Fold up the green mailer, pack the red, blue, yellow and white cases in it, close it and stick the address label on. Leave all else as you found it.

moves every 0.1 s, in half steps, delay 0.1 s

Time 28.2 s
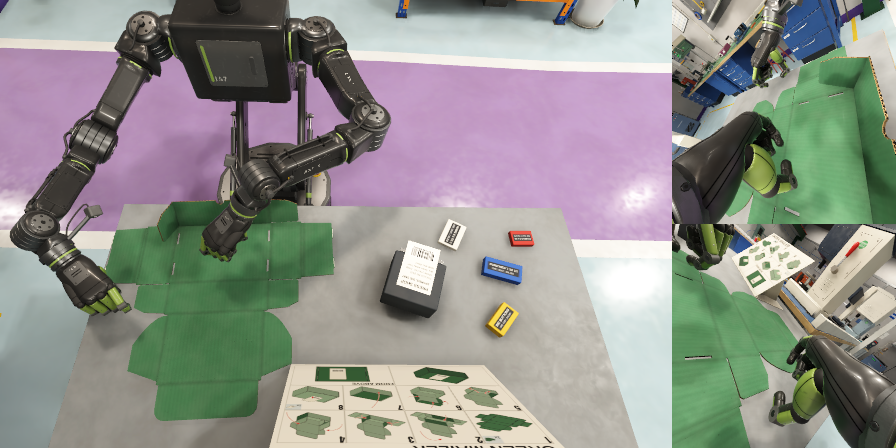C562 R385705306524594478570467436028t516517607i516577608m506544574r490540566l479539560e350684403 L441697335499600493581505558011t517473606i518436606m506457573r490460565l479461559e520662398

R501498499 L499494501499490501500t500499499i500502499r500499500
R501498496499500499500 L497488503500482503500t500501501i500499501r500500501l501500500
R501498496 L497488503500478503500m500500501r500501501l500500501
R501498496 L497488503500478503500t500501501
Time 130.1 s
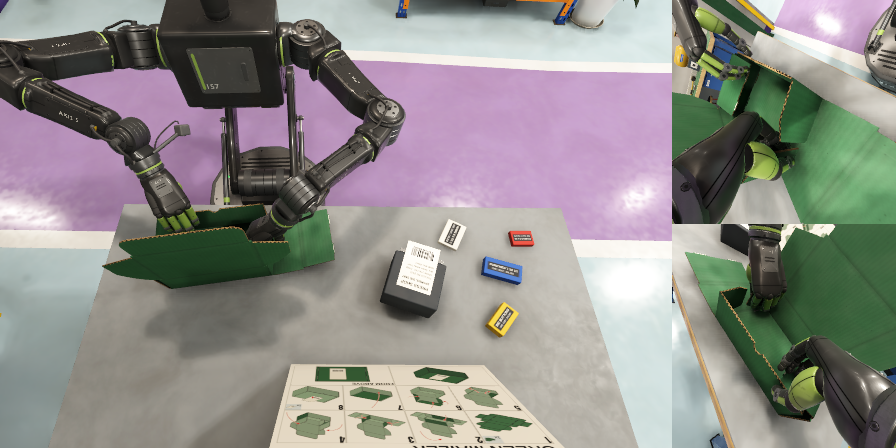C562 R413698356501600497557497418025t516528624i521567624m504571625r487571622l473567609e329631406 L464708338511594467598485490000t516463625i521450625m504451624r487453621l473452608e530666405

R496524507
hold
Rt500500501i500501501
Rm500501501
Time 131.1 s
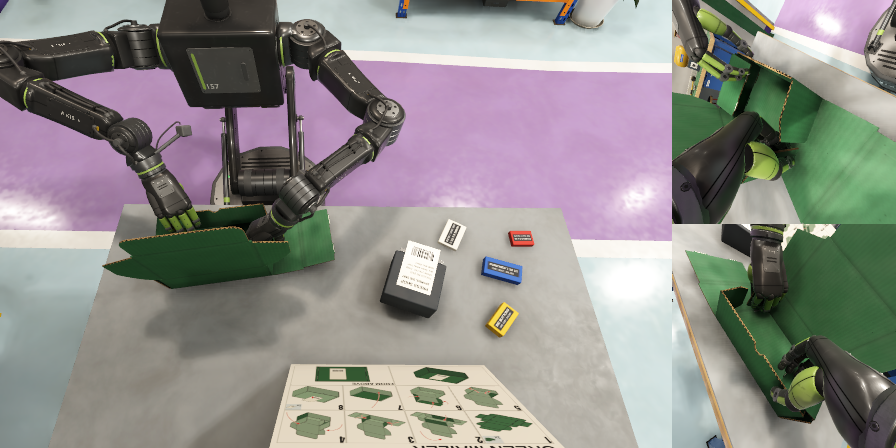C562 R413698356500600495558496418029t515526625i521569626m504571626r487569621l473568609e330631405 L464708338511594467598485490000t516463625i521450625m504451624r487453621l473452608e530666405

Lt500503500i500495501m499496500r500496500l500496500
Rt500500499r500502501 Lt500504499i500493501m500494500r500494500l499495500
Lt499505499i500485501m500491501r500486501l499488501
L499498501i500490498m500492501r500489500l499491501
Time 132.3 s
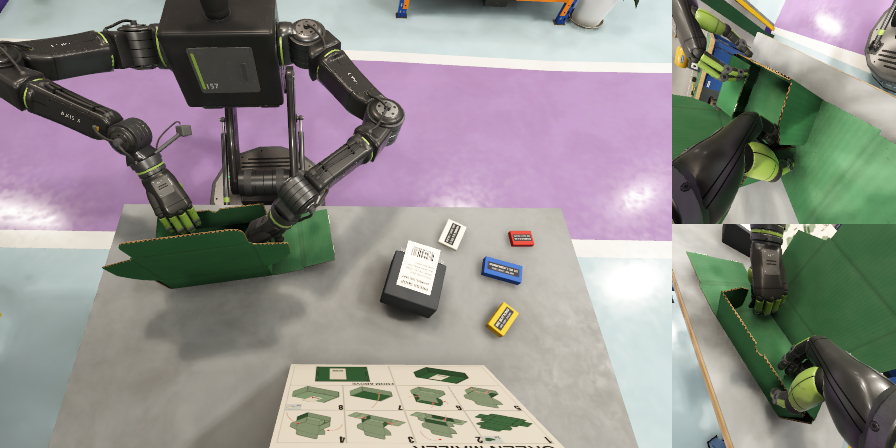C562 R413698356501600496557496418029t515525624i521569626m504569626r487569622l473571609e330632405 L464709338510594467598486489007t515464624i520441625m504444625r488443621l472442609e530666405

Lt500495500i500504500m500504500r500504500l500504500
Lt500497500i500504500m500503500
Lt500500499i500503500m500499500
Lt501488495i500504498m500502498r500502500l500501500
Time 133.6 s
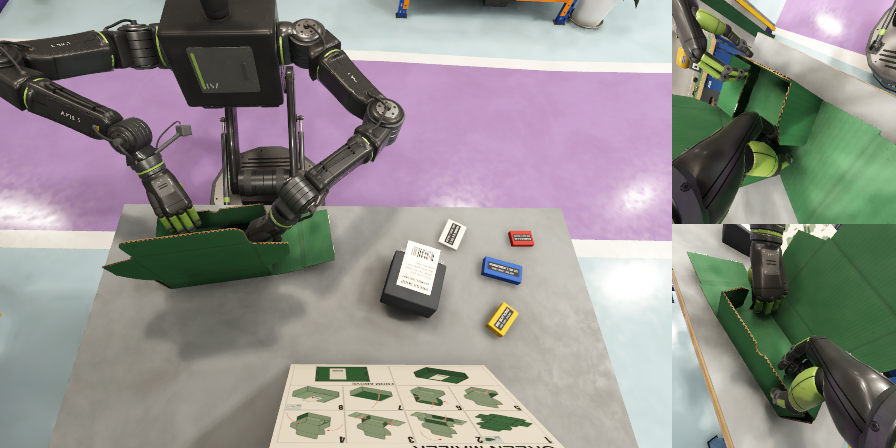C562 R413698356501600496557496418029t515525624i521569626m504569626r487570622l473571609e330632405 L463709338510594467598486489000t515457624i520444625m504448625r488450622l473448609e530667405

R499498496499498499500
R499500493496498496500t500496500i500504500m500504500r501505500l500504500
R500500492494498494500r501504500
R500500492494498494500t500496500i500504500m500504500r500505500l500504500
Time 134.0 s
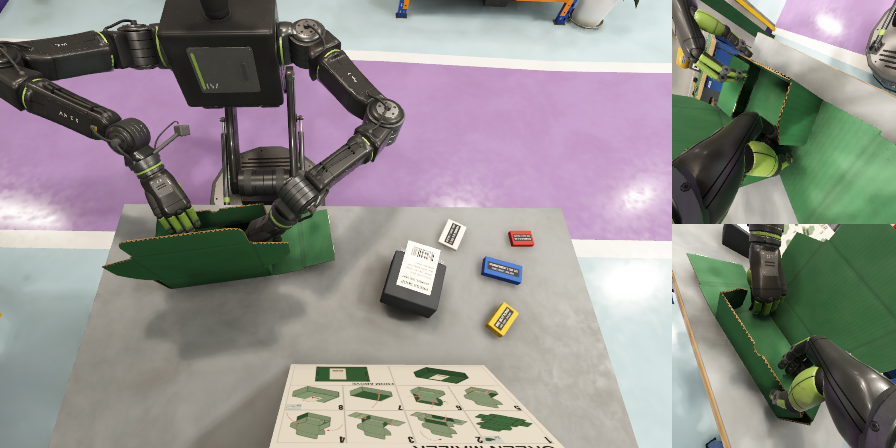C562 R413698355503600494558494419035t515522625i521572626m504572626r488575622l473574609e328633405 L463709338510594467598486489000t515457624i520444625m504448625r488450622l473448609e530667405

R500500492494498494500r500502500
R499502490496498493500m500503500r499500500
Rr500498500
R500500497499500499500
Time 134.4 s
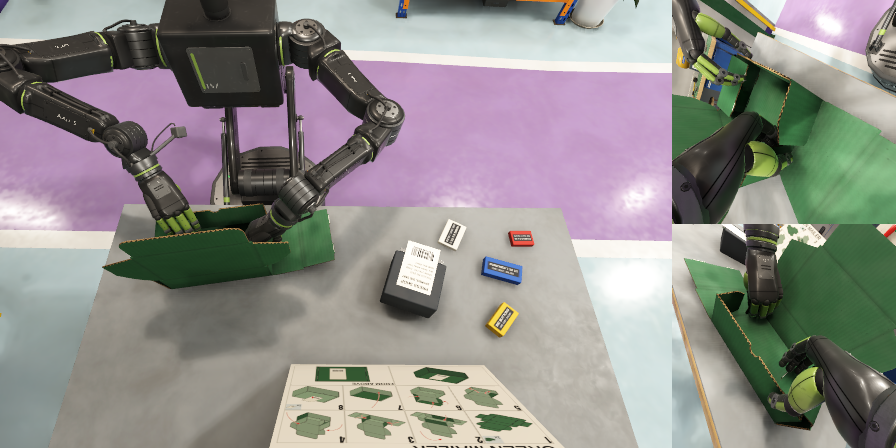C562 R413698354507599491559488420043t516517625i521575626m504575625r488577622l473577609e327635406 L463709338510594467598486489000t515457624i520444625m504448625r488450622l473448609e530667405

Rt499502499
hold
R500500497t498500499i500502500m500502500r500501500l500503500 Lt502474488
R496500496
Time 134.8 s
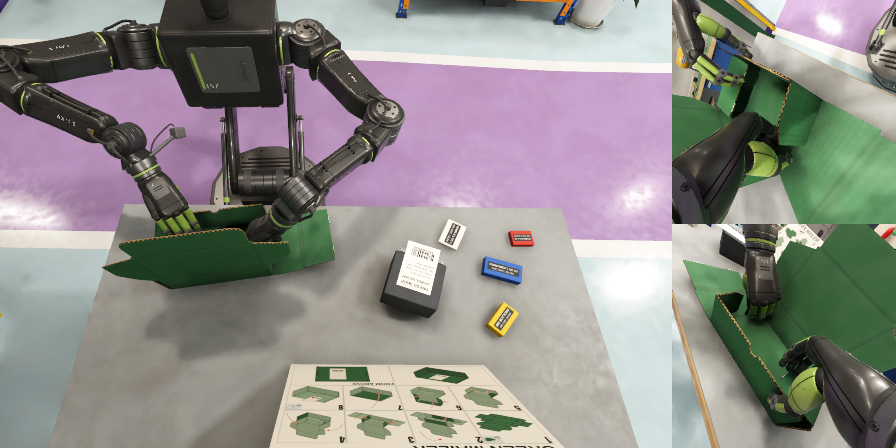C562 R413698353508599490559487420045t516516624i521576626m504576625r488577622l473578609e326635406 L463709338510594467598486489000t515457624i520444625m504448625r488450622l473448609e530667405

R494498494499498499500t498497500i500505500m500504500r499505500l500505500
R492498494497498497500r499505500
R492498494496498499500t498495500i500505500m500505500r499507500l500504500
R492496494r500506500
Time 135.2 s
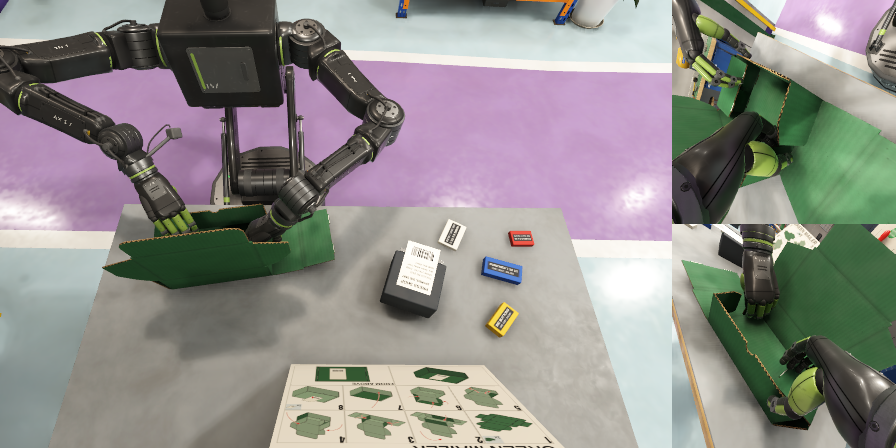C562 R412698353509599488560485421052t515513624i521580626m504580625r487581621l473583609e325636407 L463709338510594467598486489000t515457624i520444625m504448625r488450622l473448609e530667405

R493496493499498499500t499495500i500504500m500505500r500507500l500504500
R496498493t499496500
R497502494499502499500t499495500i500505500m500504500r500505500l500504499
R497502494
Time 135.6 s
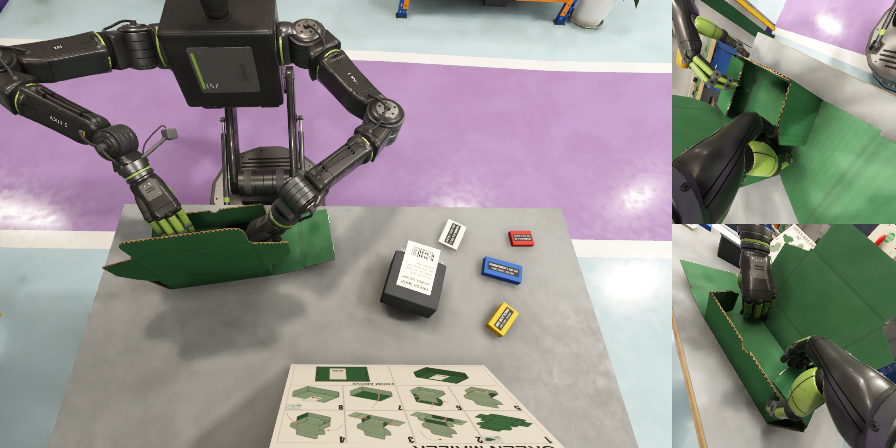C562 R410697351510599487560484422064t514506624i521585626m504585625r487589621l473588609e323636408 L463709338510594467598486489000t515457624i520444625m504448625r488450622l473448609e530667405

R497500494500502500500t500495500i500504500m499505500r500505500l500503499
R497500494500502500500t501498500i500503500m499505500r500502500l499503499
R499502493500502500500t501498500i500504500m499507500r500501500l499504499 Lt501475488m501508496
R499502493500502500500
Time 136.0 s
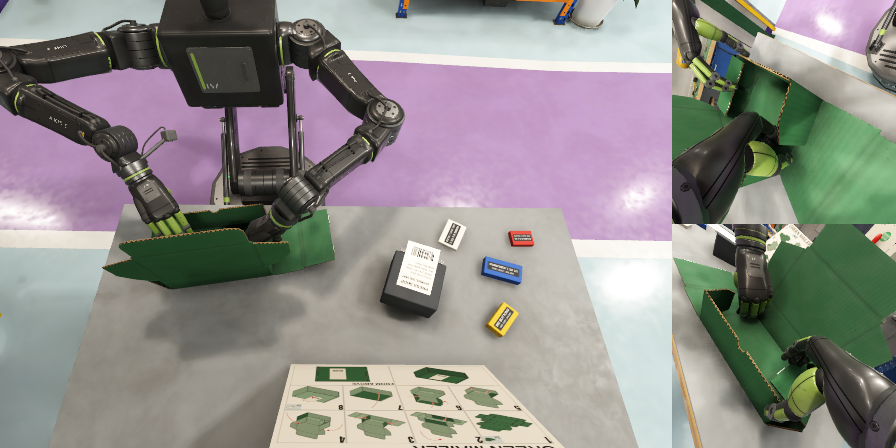C562 R410698350510599486559483421075t515502624i521590626m504592625r487593621l472593608e323637408 L463709338510594467598486489000t515457624i519444625m504448625r488450622l473448609e530667405

R497502494
R500504497500494500500e501496501
R504506501500486500500
R506508503500484500500t499501500m500499500
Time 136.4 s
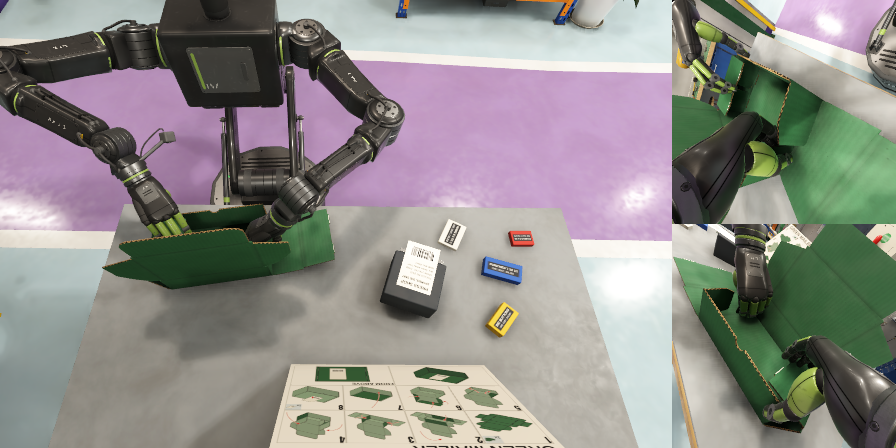C562 R409698350511598486561482423078t516500624i521592626m504595625r487593621l472594607e323637408 L463709338510594467598486489000t515458624i519444625m504448625r488450622l473448609e530667405

R507510502501484501500m500498500
R506510500506490503500t499502501r501498501
R506510500508496506500m500498500
R504512499511500509500
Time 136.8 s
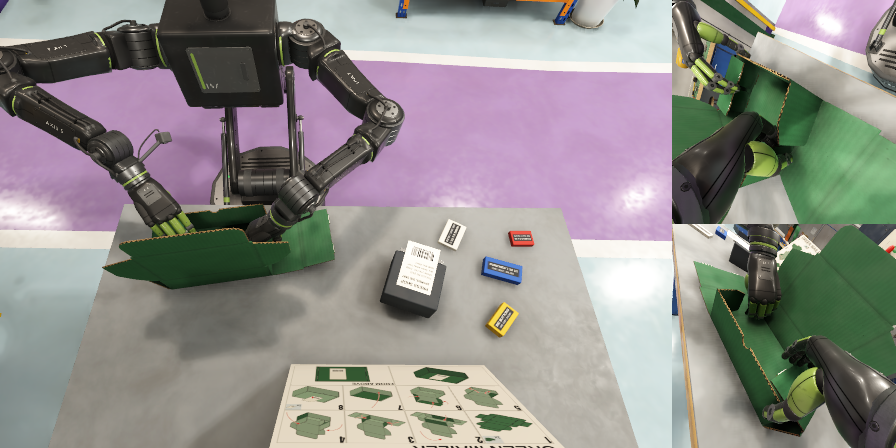C562 R410698350511599488568484428078t516500624i521592626m504593625r487594621l472594607e323637408 L463709338510594467598486490000t515458624i519444625m504448625r488450622l473448609e530667405

R504516499511500509500t499506500i500499500r501493500l501496502
R503518497513500510500t500515500i500495500m500497500
R503520497515502510500t500524500i500490501m500495500
R503524497515502510500t500525500i500491501m500495500
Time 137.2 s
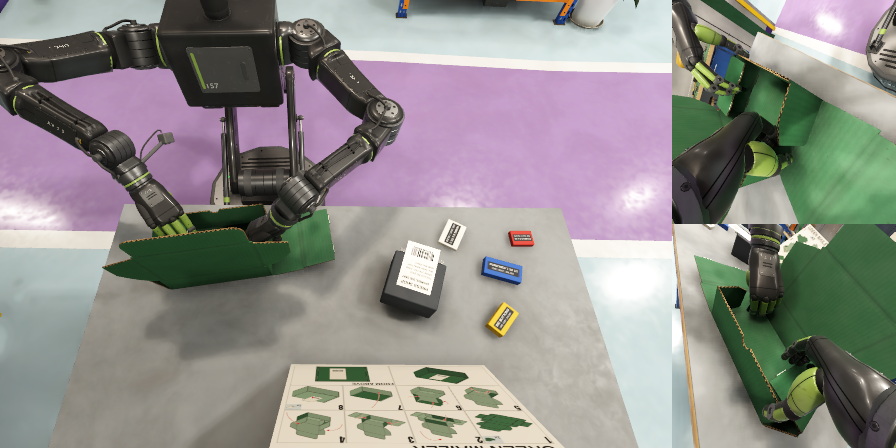C562 R410698350505600493568491427071t517502625i521587626m504590625r488595620l473590609e327634406 L463709338510594467598486490000t515458624i519444625m504448625r488450622l473448609e530667405

R503526497515502510500t499517500i500497500m500499500 L504520499
Rt499510500i500503500m500502500
Rt498506500i500506499m500503500
R500526497513500504500t498504500i500506499m500503500
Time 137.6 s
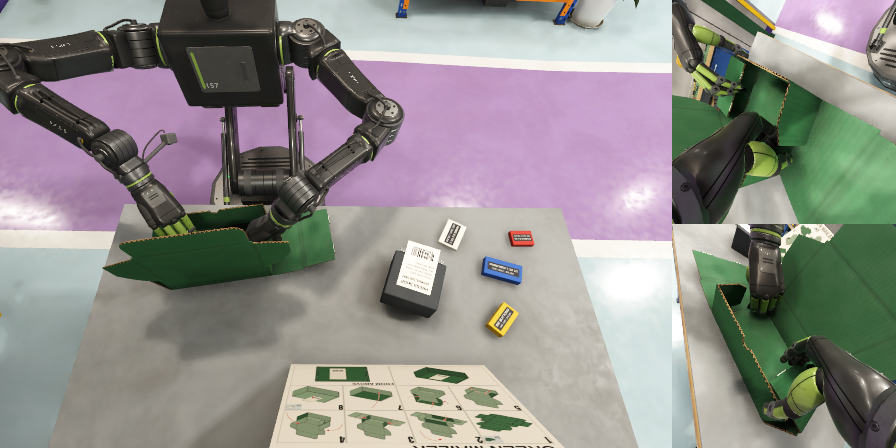C562 R411698350502600494567494426069t517503625i521585626m504589625r488595619l473590609e328633405 L463709338510594466598486490000t515458624i519444625m504448625r488450622l473448609e530667405

Rt498503500i500505499
Rt498503500m500502500
Rt498502500i500503500
R499520501
R499514501t498502500r500495502
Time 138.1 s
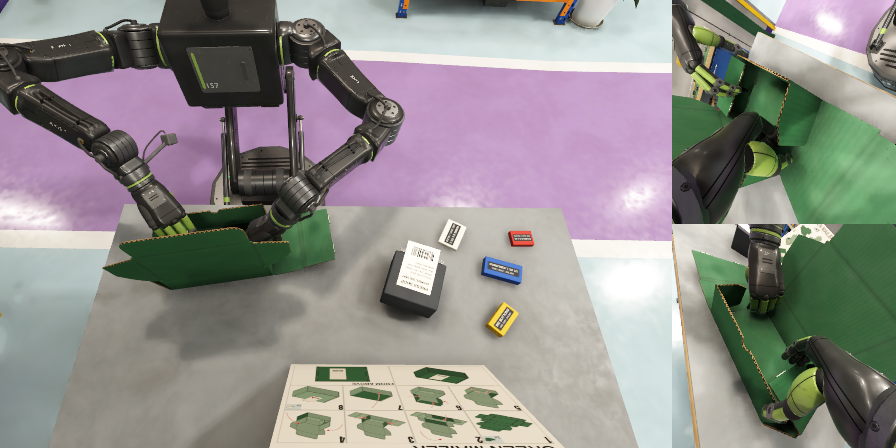C562 R411698349502600494567494426076t517500624i521591625m504592625r488593619l473590609e329633405 L463709338510594466599486490000t515458624i519444625m504448625r488450622l473448609e530667405

R499510501
R499508501t498504500i500499500
R496508501507500499500t498502500i500501500m500501500r500496502l500501500e499498501
R491508503504498493500t498498500i500504500m500504500r500501501l499506498
